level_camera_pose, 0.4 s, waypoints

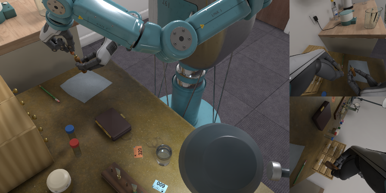R -219 554 682, -92 39 -1, 0 -3 -100, 11, tips 15 32 125, 21 58 126, 4 58 125. L -232 455 635, 27 91 31, 96 -25 -10, 0, tips 16 -39 124, 16 -56 126, 7 -44 68. Camera 714, -1 72 69, 100 1 0
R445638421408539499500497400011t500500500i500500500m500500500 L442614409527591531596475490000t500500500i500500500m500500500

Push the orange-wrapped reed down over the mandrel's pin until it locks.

R445638421408539499500497400000t502517494i500489496m500496498 L437615419530590531595473485000t500497499i500504499
